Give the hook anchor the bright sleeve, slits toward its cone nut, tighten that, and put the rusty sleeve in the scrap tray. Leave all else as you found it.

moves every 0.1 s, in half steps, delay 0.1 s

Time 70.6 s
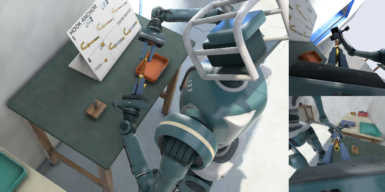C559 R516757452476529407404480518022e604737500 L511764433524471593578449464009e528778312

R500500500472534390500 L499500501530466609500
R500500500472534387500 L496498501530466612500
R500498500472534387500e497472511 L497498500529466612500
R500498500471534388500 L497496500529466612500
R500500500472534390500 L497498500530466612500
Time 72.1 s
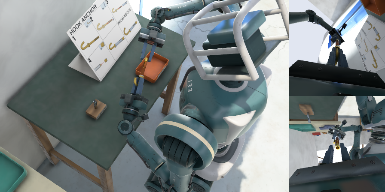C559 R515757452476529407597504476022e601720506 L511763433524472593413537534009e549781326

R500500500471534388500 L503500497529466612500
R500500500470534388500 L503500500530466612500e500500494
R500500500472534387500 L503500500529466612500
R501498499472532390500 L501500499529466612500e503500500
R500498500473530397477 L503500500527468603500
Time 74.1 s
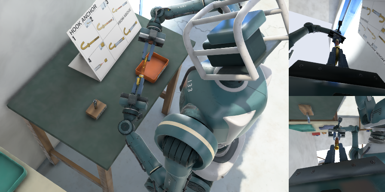C559 R516757453476529407595525483013e601721506 L511763433523472593406519529009e542781319

R500500500528466610500 L500500500478526417500e465496480
R500500500528466610500 L501502501478526417500
R500500500528468610500 L501502501479528416500
R499500499527468609500 L500502500478528414500
R499500499527466611500e500518494 L500502500478528414500
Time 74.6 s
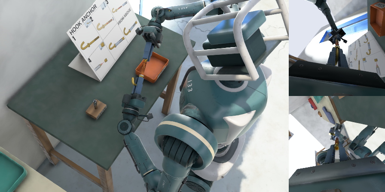C559 R516757453476529407528593522013e603726504 L510763433523471593457582536009e534780315

R497498500528466610500 L501502501478528417500
R499500501528466610500 L501502501478528417500
R500500500528466610500 L501502501476528416500e458488484
R500500500528468610500 L503502500476528416500
R500500500528468610500 L503502500478526417500
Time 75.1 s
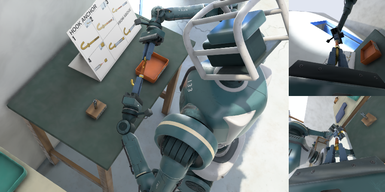C559 R516757453476529407424553537013e604733502 L510763433524471593544588516009e523777311

R500500500528466610500e502518493 L503502500478526417500
R500498500528466610500 L501502501476526416500e475490493
R499498499528466610500 L501502501476528416500e489496497
R500500500528466610500 L503502500478526417500e499500499
R500500500528466610500 L503502500476526416500e501500499
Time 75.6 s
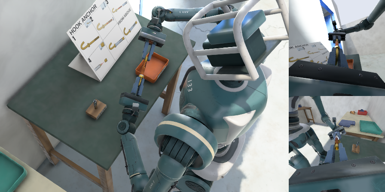C559 R516757453476529407412454509013e604739499 L511764433524471593594531485009e519776310

R500500500527466609500 L501500499476526416500e500498497
R500500500527468603500 L501500499479524421500e497498497
R500500500520478574500 L501500499484518444500e497500497
R500498500511488541500 L501500501491510470500
R501498504 L500500500498504489500
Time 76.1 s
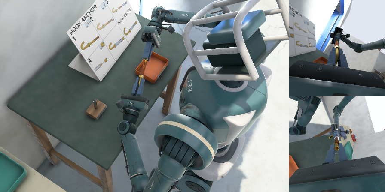C559 R516757453475529407476406477013e604744497 L511764433524472593588466467009e519776309

R501498507501498504500
R503498506 L500500500
hold
L500498500500500500500
hold
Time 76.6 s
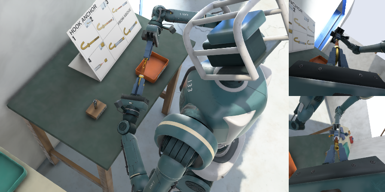C559 R516756454476529407481405475013e604743497 L512764433524471593587463466009e519776309

R500500503
R501498510
R502498517502502496500
R499508520509504486500
R491522519519506477500
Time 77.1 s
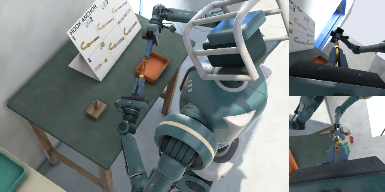C559 R516756457475531408478406475013e604742498 L511764433524472593587463466009e519776309

R481542515530512464500
R473558509539518453500
R470566506543524449500
R467568506546530449500
R467568506549534452500
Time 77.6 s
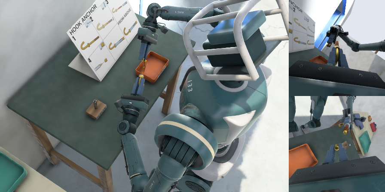C559 R510770460481565427441433456013e595738500 L511764433524471593587463466009e519776309

R469568507551538455500
R468566510551542461500
R468564510552544465500
R468562510551544469500
R468564510551544475500
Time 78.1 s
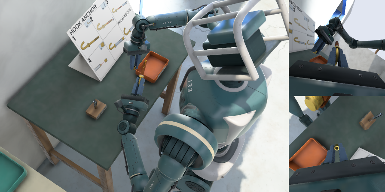C559 R502788462492595470408481464013e577736497 L511764433524472593587463466009e519776309

R473570509543536482500
R479574506532526490500
R489574502517516495500
R494566500507506499500
R497548500503502500500
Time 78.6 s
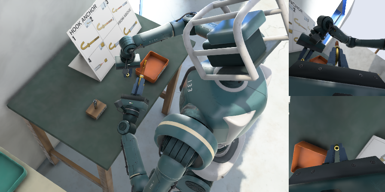C559 R496804464500600499401500486013e566740490 L511764433524472593587463466009e519776309

R499528499
R500512500
hold
hold
R500504500
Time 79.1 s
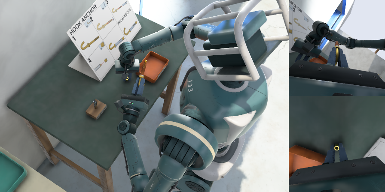C559 R496810464500600500401500487013e565743488 L512764433524471593587463466009e519776309

R500502500499500499514
R500500500499500499512
hold
hold
hold
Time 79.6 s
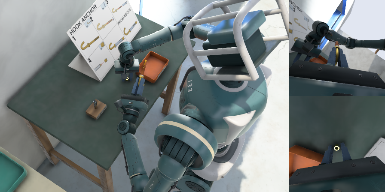C559 R496811464501600500401501487025e565743488 L511764433524471593587463466009e519776309

hold
R500484500501500501504
R500464500501502501507
R501440501503504500500
R501422501506508497500
R500404503511516498500
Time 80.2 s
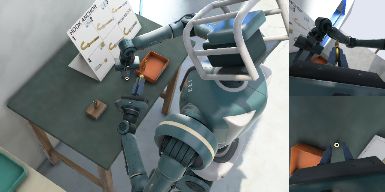C559 R496801464500600502401501489032e565738491 L511764433524471593587463466009e519776309

R501392504516520496500
R506388500516520496500
R509388492517520498500e476448506
R516392482516520499500e474424510
R527396473516518499500e475402512
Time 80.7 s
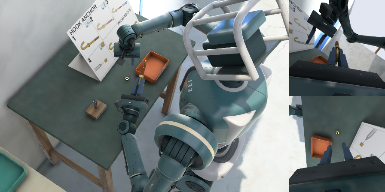C559 R497772463503599515400502507032e559724493 L511764433524471593587463466009e519776309

R535410462514518498500e480400508
R543428452513516499500e478404496
R549458444510514499500e481416491 Le500502500
R552488438508512500500e481430485
R546514449506508500500e484454485
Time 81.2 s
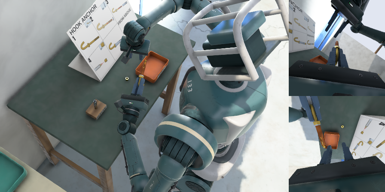C559 R508754451506596526402500522032e554700492 L511764433524471593587463466009e519776309

R535530467504504499500e486484488
R520536487
R510532499499502499500
R503520503
R500506503
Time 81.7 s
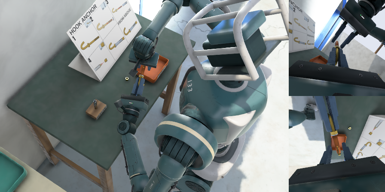C559 R515761446507596528403500525032e553700491 L511764433524472593587463466009e519776309

hold
hold
R499500501500500500490
R496500501500500500467
hold
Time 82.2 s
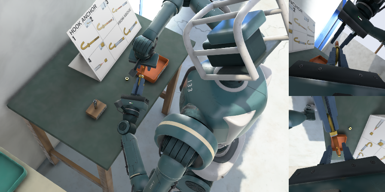C559 R514761446507596528403500525023e553700491 L511764433524472593587463466009e519776309

R500500500
hold
R501498501
R502496509
R505494520
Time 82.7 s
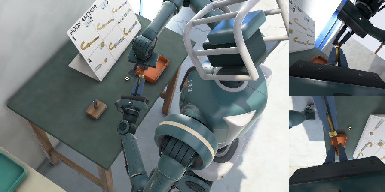C559 R514761447507596528403500525012e553700492 L511764433524471593587463466009e519776309

R509490530
R510488537
R508488539
R510488537
R509490533
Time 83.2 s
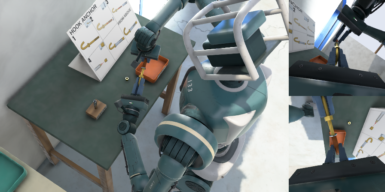C559 R517758456507596528403500525012e561698497 L511764433524471593587463466009e519776309

R507492526
R502496514
R501498504
hold
hold
R504500499501516504500
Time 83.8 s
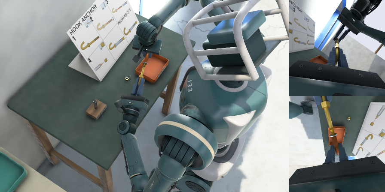C559 R518757459507596528403500525012e564698499 L511764433524471593587463466009e519776309

R507500496502530509500
R509500498504534510500
R508498500502530509500
R506498503501520507500
R501498507500506503500
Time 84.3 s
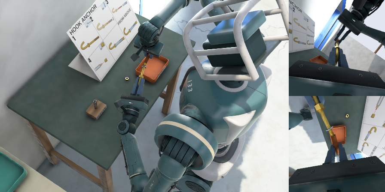C559 R520757459507596528411493546013e566698499 L511764433525471592586464465009e519776309

R491500505499476493500
R483500505496450484500
R479500503496436481500
R481500504495436483500
R490498504496460490500
